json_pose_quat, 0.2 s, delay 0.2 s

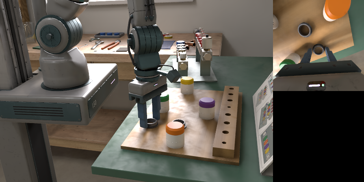R 348 -107 27, 0 0 -100, -46 -89 0, 48. Base. Camera 483 -824 397, -21 91 -36, 98 21 -6
{"arm": {"position": [0.348, -0.107, 0.027], "rotation": [0.001, -0.971, 0.239, -0.002], "gripper": 0.048}, "base": [0.000, 0.000, 0.000]}

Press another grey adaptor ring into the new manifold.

{"arm": {"gripper": 0.008}}
